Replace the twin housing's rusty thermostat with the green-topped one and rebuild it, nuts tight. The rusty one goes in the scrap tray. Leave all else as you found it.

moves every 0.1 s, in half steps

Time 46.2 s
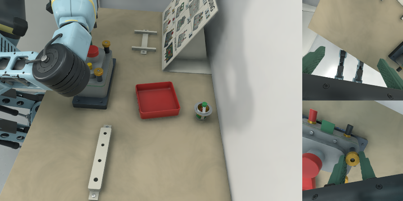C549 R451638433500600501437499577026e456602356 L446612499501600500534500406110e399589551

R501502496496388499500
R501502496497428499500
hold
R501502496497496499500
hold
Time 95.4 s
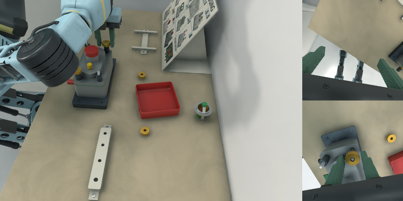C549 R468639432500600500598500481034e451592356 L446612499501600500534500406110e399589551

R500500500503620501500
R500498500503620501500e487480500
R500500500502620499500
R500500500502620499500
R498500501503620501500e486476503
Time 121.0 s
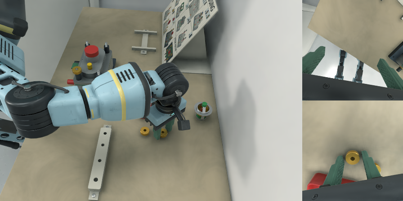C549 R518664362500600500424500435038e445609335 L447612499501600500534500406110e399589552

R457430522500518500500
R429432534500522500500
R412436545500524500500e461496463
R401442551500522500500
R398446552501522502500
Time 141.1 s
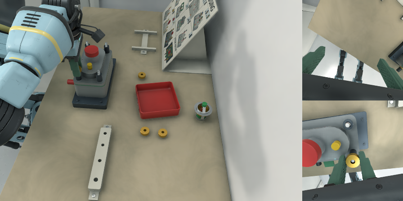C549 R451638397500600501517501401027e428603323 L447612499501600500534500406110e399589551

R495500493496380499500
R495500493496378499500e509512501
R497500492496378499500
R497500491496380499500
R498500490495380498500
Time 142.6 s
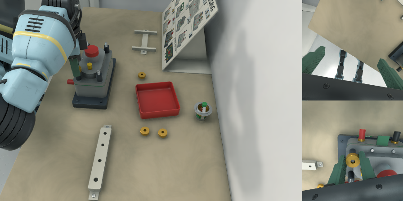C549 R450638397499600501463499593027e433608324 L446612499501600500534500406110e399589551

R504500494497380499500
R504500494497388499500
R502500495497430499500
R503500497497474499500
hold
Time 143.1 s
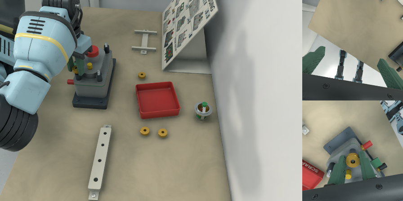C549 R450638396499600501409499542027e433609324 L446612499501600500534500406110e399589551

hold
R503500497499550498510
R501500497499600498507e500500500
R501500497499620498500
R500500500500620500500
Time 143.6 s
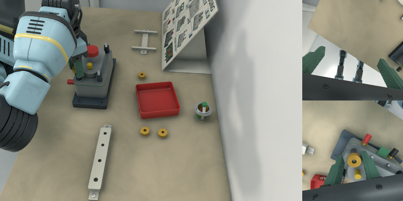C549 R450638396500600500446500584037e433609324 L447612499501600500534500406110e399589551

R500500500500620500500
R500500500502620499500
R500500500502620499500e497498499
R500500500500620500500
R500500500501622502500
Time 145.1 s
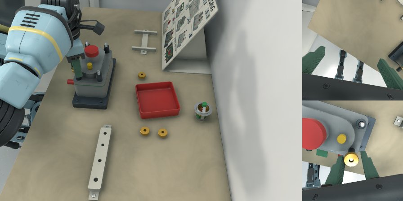C549 R450638396501600500545500411034e429602324 L447612499501600500534500406110e399589551

R499500498501620502500
R500500500502620499500e493492498
R500500500502620499500
R500500500503620501500
R500500500500620500500e496492499
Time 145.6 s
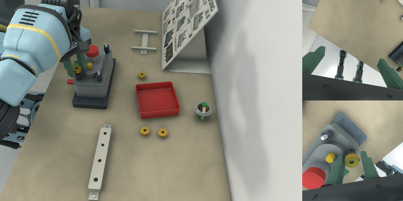C549 R450638396500600500440500420034e427600323 L447612499501600500534500406110e399589551

R500500500500620500500
R500500500502612499500
R500498500502570499500
R498500501500526500500
hold
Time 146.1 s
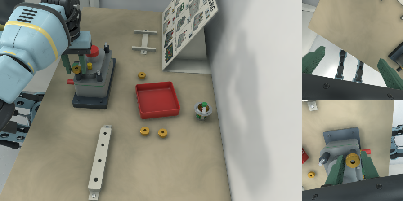C549 R450638396500600500400500495034e425598324 L446612499501600500534500406110e399589551

hold
R500500500500450500466
R500500500500400500500e508514499
R502500499498380501500
R497500499498380501500
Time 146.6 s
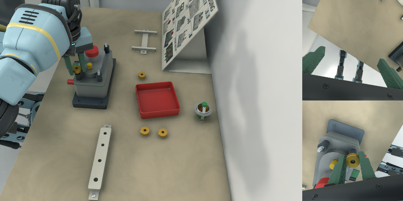C549 R450638396500600500413500451027e427599324 L447612499501600500534500406110e399589551

R497500499498380501500e508512499
R497500497498380501500
R497500497498378501500
R496500495497378499500e509514501
R496500495497380499500
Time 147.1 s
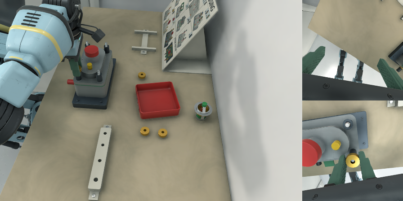C549 R451638397500600501506501400026e429602324 L447612499501600500534500406110e399589552

R496500495496380499500
R497500492496378499500
R497500492496378499500
R497500492496380499500e510512503
R499500492496380499500
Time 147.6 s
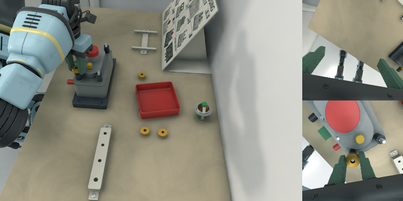C549 R450638397500600501596500472026e430605324 L447612499501600500534500406110e399589552

R499500492496380499500
R499500492497378499500
R501500491497380499500
R501500491497380497500e506512500
R501500491497380497500
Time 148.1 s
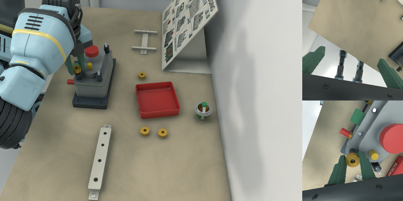C549 R450638397499600501568500574026e432606324 L446612499501600500534500406110e399589551

R501498491497380497500
R502498493497380499500
R504496492497378499500
R504496492497380497500e508510504
R502494493497380497500
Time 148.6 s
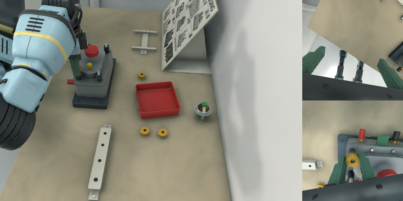C549 R450638397499600501463499593026e433608324 L446612499501600500534500406110e399589551

R502494493497380499500
R502492495497388499500
R502492495497430499500
R502492495499474498500
hold
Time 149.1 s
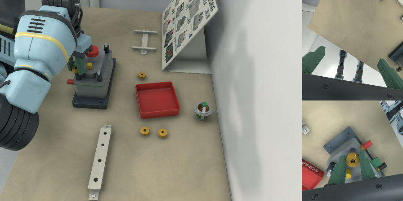C549 R450638396499600501409499542026e433609325 L447612499501600500534500406110e399589551

hold
R501494496499550498510
R501494496499600498508e499494503
R501496496500620500500
R502500499500620500500
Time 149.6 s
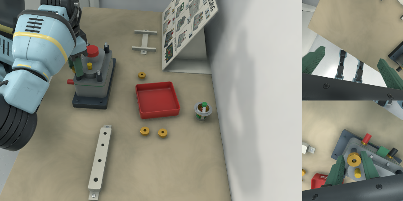C549 R450637396500600500446500584034e433608324 L446612499501600500534500406110e399589551

R501502502500620500500
R501502502502620499500e497498499
R500502500502620499500
R499502498500612500500
R500502500500570500500
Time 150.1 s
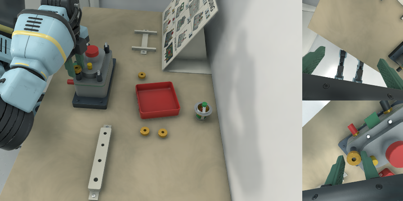C549 R450637396500600500550500587034e432606324 L447612499501600500534500406110e399589551

R500500500500526500500
R500500500
hold
R500500500500492500466
R500498500500450500500
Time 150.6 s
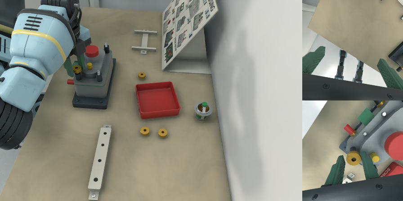C549 R450638396501600500558499581029e431606324 L447612499501600500534500406110e399589551

R499498496498406501500e508510504
R496496495498384501500
R496496495498378501500
R496494495497378499500
R498496494496378499500
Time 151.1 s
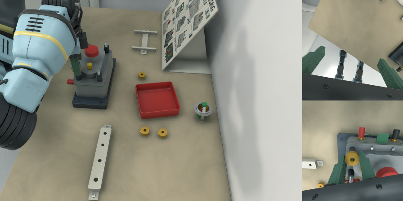C549 R451637397500600501464499593027e433608324 L447612499501600500534500406110e399589552

R497496492496378499500e508508504
R497496492496388501500
R497498492498428501500
hold
hold
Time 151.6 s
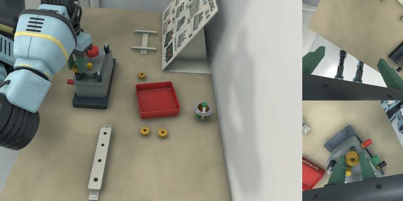C549 R450637397500600501409500542027e434609325 L447612499501600500534500406110e399589552

hold
R498482490496524501500
R500466489496552501500
R512464481498580501500
R528474477500600500500
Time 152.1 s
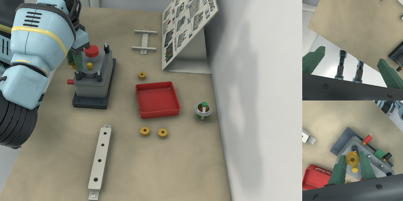C549 R451632395500600500423500564027e433606325 L446612499501600500534500406110e399589551

R546494468500610500500e495510493
R560514459500610500500
R568530452502610499500
R569536449502610499500
R567542450500610500500
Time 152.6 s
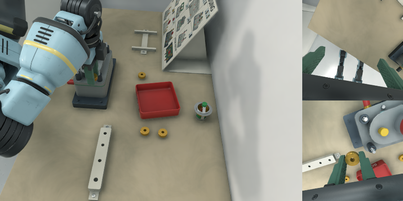C549 R467635384499600501524500597027e430611322 L447612499501600500534500406110e399589552

R568546452500610500500
R566548453499610498500
R564552453499610498500e501522496
R562556454500610500500e504520499
R559558457500610500500e504520499
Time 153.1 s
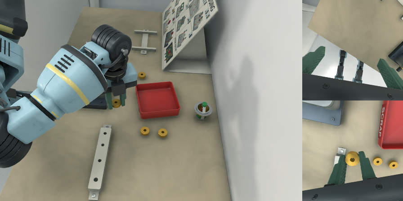C549 R484649371499600500595501530027e430616320 L446612499501600500534500406110e399589552

R550560467499610498500e501518497
R536564476499610498500e499516496
R519560487499610498500
R505552496500608500500
R501536502500590500500
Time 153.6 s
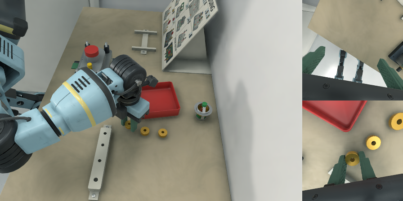C549 R492665365500600500575500434027e430620319 L447612499501600500534500406110e399589551

R501522502500568500500
R500510500500538500500
hold
hold
R499506498500500500540
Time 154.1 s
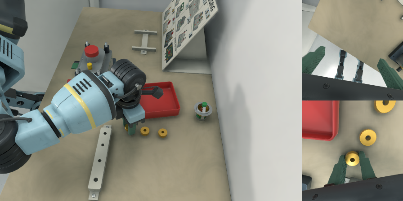C549 R492667365500600500551500414027e430620319 L446612499501600500534500406110e399589552

R499506498500500500540
R499506498500498500540
R500506500500498500540
R500506500500498500540
R499506498500498500540
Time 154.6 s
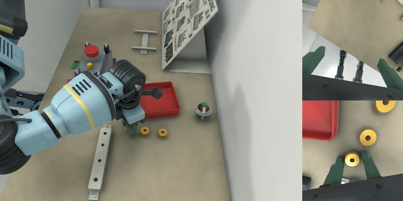C549 R492667365500600500551500414045e429621319 L447612499501600500534500406110e399589552

R500502500500500500540
R501502502500500500530
hold
hold
R500498500
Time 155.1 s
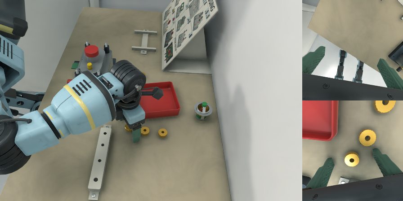C549 R492667365500600500551500414082e429621319 L446612499501600500534500406110e399589551

R498474501
R500442500
R500414500
R496402506500498500500
R473404537500484500500
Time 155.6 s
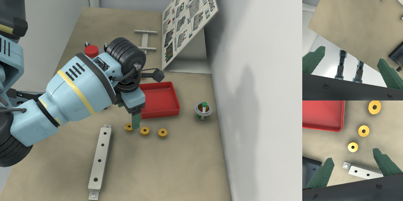C549 R491649366501600501552500415082e430616321 L447612499501600500534500406110e399589552

R452414573500470500500e516466520
R438426593498454501500e520462527
R432434599498440501500e518448532
R431442602500434500500e513436536
R430446605501434502500e511428543
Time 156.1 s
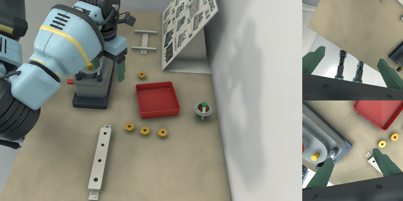C549 R476631389501600500583499444082e435603328 L447612499501600500534500406110e399589551

R428456607501434502500
R430468605500436500500
R442498585500446500500
R459528562501460502500
R480566533501478502500
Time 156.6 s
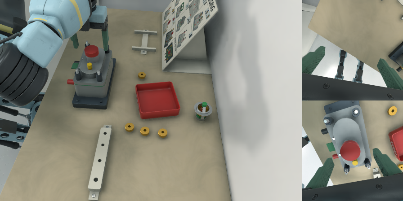C549 R459629413500600499600500495082e439590340 L446612499501600500534500406110e399589552

R496590512503492501500e516536492
R501584502
R500560500
R500532500
hold
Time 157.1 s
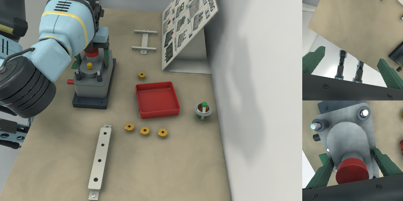C549 R459645414500600500600500496082e442597338 L446612499501600500534500406110e399589551

hold
hold
R500500500500500500473
hold
hold
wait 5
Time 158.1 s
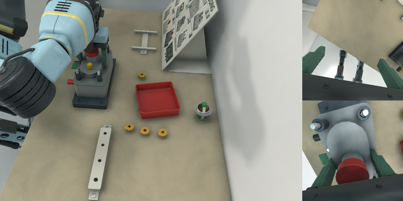C549 R459645414500600500600500496068e442597338 L446612499501600500534500406110e399589551

R500490500
R500480500
R500466500
R498458501
R498444501
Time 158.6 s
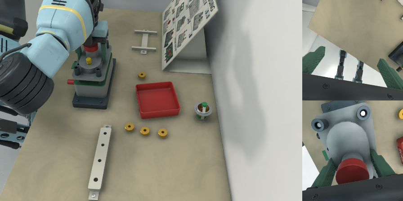C549 R459639414500600500600500496068e441595338 L447612499501600500534500406110e399589551

R500438500
R500442500
R498456501e498490507
R498474501
hold
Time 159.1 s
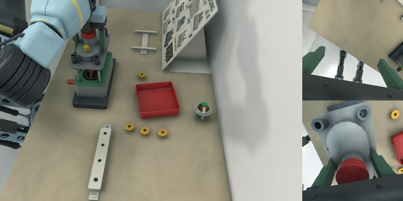C549 R459628414500600500600500496068e440591340 L447612499501600500534500406110e399589551

hold
hold
R507490489
R514486476
R520486461
R525490451
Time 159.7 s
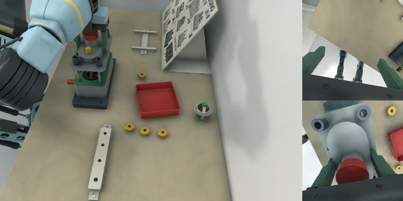C549 R462627409500600500600500496068e438593337 L447612499501600500534500406110e399589551

R529494447
R531498446
R531500446
R529500445e480512473
R529500445e477504477
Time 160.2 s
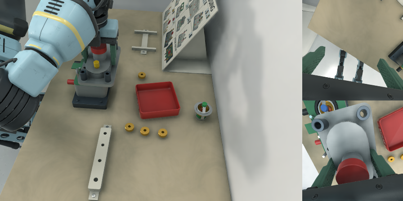C549 R469627396500600501600500496068e434598330 L447612499501600500534500406110e399589551

R529500445e480506480
R529502447e485512482
R529502447e486510484
R529502447e488512485
R531502446500500500500e489510487
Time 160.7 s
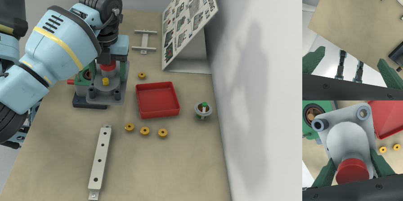C549 R478629379500600501600500496068e430601325 L447612499501600500534500406110e399589551

R529504447e488504490
R529504447e490506491
R529506447e495512491
R529506447
R529508447
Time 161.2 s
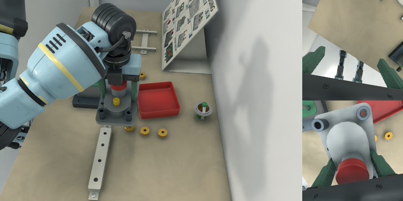C549 R487631365500600501600500496068e427605322 L447612499501600500534500406110e399589552

R529508447
R529510447
R529510447
R528512449
R528512449
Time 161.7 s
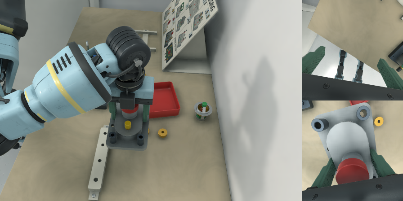C549 R494635351500600500600500496068e427607321 L447612499501600500534500406110e399589552

R528514449
R528518449
R526522450
R527522452
R525528457
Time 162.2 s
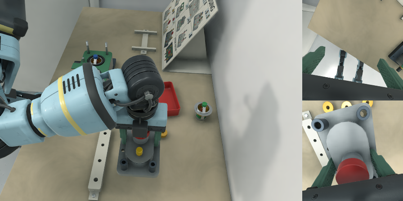C549 R502642336500600501600500496068e429609321 L447612499501600500534500406110e399589552

R522534460
R518544468
R513550478
R505554490
R501550497
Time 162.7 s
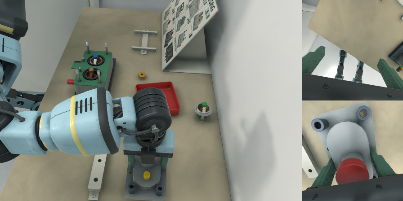C549 R507655328501600500600499496068e430612321 L447612499501600500534500406110e399589551

R501540502
R499532503501500502500
R498522501
R498514501
hold
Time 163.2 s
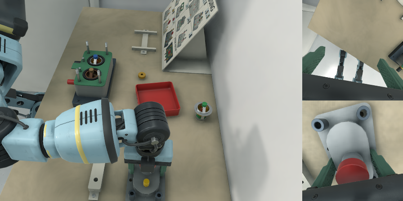C549 R507664328501600501600499496068e429615320 L446612499501600500534500406110e399589551

hold
hold
R500508500499500503514
hold
hold
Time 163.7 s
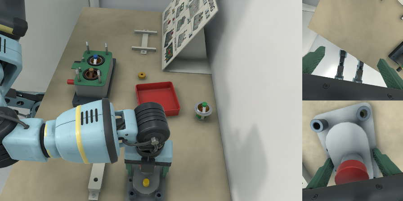C549 R507665328500600500600500497082e430615320 L446612499501600500534500406110e399589552

hold
R498488501
R498462501
R500432500
R500408500
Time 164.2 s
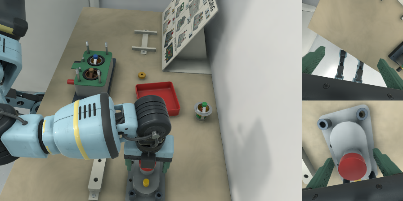C549 R507659328500600500600500496082e430613321 L447612499501600500534500406110e399589551

R491408512
R477424536e492484501
R459446564
R446460586
R440468599
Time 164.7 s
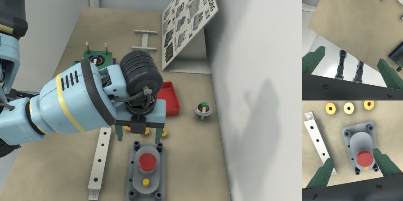C549 R501639338500600500600500496082e428608321 L447612499501600500534500406110e399589551

R437476602502500499500
R435480602
R434482605
R435484607
R435486607
